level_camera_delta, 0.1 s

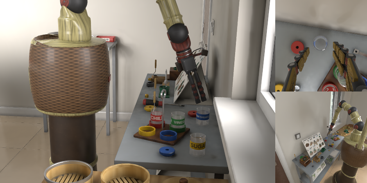R 255 472 1525, 34 94 2, 10 -1 -100, 66. Camera 603, 0 29 96, 100 -1 0

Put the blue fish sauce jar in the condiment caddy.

R504505501501499500500
